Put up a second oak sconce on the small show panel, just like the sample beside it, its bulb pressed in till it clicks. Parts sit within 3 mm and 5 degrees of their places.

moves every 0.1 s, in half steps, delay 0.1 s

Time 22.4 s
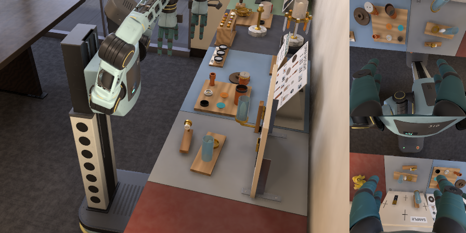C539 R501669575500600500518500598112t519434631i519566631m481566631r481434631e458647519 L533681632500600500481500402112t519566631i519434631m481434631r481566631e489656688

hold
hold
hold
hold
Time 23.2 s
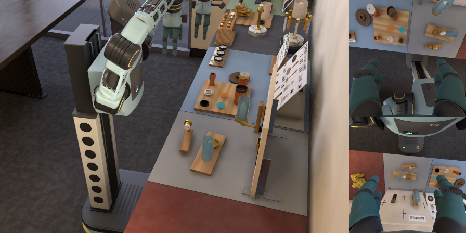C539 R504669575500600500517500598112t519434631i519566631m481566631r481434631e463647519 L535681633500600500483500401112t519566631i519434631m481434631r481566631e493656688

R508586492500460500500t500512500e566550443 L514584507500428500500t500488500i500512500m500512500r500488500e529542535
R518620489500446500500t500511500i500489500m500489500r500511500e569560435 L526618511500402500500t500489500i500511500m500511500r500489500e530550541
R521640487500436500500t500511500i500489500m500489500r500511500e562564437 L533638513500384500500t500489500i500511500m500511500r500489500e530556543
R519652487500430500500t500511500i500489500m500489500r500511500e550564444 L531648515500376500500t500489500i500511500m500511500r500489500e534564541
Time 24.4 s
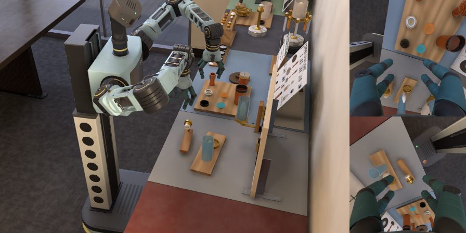C539 R513732570500600500427500568057t519464631i519538632m481538632r481462632e486675498 L549742638500600500600500502060t519538631i519463631m481462631r481537631e507682702

R517654487500430498500t500497500i500502500m500502500r500498500e536572493 L510554506500450498500
R515648487502438498500e532568497 L504526502
R512640488502448498500
R508622492500464498500
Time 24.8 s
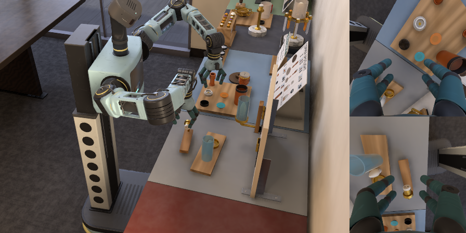C539 R516760568499600500405499531053t519465631i519534631m481534631r481466631e492687497 L551754639500600500593500537064t519540631i519460631m481461631r481540631e510687703

R506602494500480498500 L498500498500500500500
R502572496
R500546498500498498500 L498498500
R500522498
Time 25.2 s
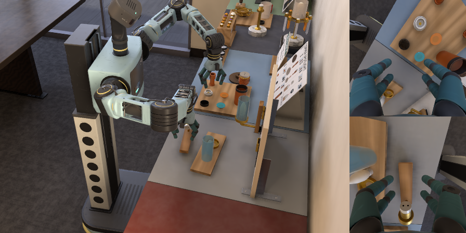C539 R517776567499600500402499518055t519464631i519536631m481536631r481464631e496696498 L551754639500600500593500538064t519540631i519460631m481461631r481540631e510687703

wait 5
R498498498 L496498498
R496498498
hold
hold
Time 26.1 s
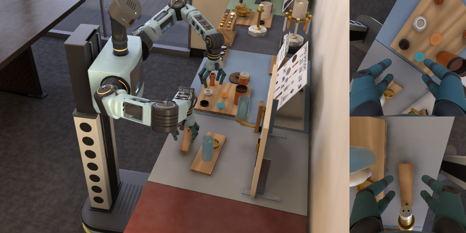C539 R517778567500600500402500519055t519464631i519536631m481536631r481464631e497697498 L551754639500600500593500538064t519540631i519460631m481461631r481540631e510687703

hold
R500506500
R500514500t500505500i500495500m500495500r500505500
R502534500
R504548500t500505500i500495500m500495500r500505500e512520512
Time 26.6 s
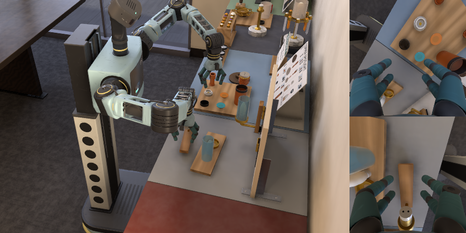C539 R517779567500600500402500519054t519465631i519535631m481535631r481465631e497697498 L551754639500600500593500538064t519540631i519460631m481461631r481540631e510687703

R504554500t500502500i500498500m500498500r500502500e515522515
R502550500t500507499i500489498m500489498r500511498
R500536500t500503500i500497500m500497500r500503500
R498524500t500509498i500486497m500486497r500514497
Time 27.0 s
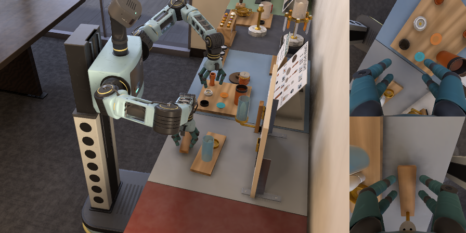C539 R518787567499600500402499519043t519470631i519530631m481530631r481470631e499701500 L551754639500600500593500538064t519540631i519460631m481461631r481540631e510687703

Rt500499501i500502501m500502501r500499501
hold
Ri500503501r500498501
Rt500504499i500494499m500494499r500507499
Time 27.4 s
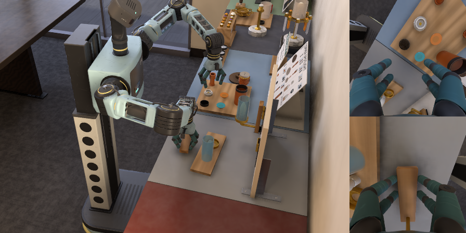C539 R518790567500600500402500519039t519472631i519527631m481527631r481472631e500702501 L551754639500600500593500538064t519540631i519460631m481461631r481540631e510687703

Rt500515496i500477493m500477493r500523493
Rt500525491i500464484m500464484r500536484
Rt500526489i500461480m500461480r500539480
hold
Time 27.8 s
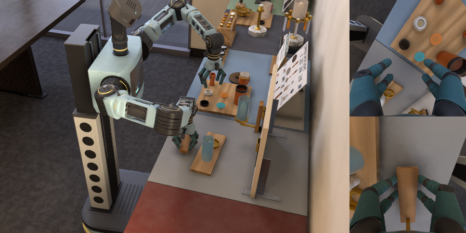C539 R518790567500600500402500519034t519475631i519525631m481525631r481475631e500702501 L551754639500600500593500538064t519540631i519460631m481461631r481540631e510687703

hold
R498490500t500524490
R498480500500498498500
R500454498500496496500
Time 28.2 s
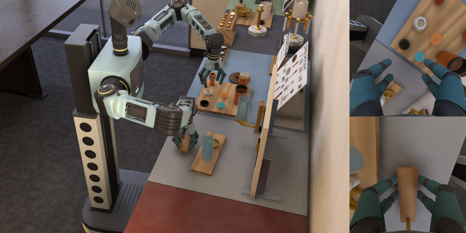C539 R518789567500600500402500519033t519475630i519525631m481525631r481475631e500702501 L551754639500600500593500538064t519540631i519460631m481461631r481540631e510687703

R504428498498490490500
R510396496491476476500
R520374495482460461500e478420505
R532364495472444445500e475402515
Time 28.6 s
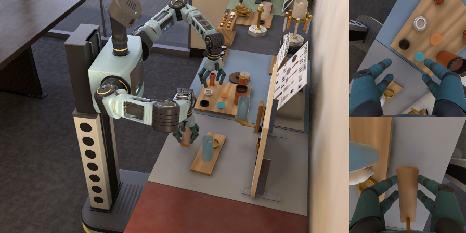C539 R520778567508600498401508511033t519475630i519525631m481525631r481475631e498697499 L551754639500600500593500538064t519540631i519460631m481461631r481540631e510687703

R546364498461434436500e477402525
R570384507451430432500e492416548
R597406518443432432500e509432570
R621432527435436435500e524446595
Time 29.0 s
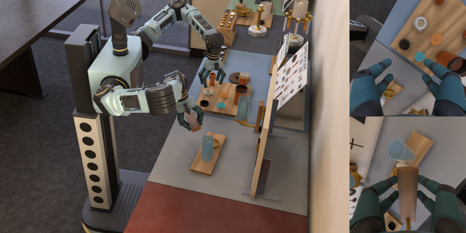C539 R529757566544589486412539471033t519475630i519525631m481525631r481475631e494682502 L551754639500600500593500538064t519540631i519460631m481461631r481540631e510687703

R638448534429440435500
R644458538423446435500
R646460540417452437500
R648462540411460438500
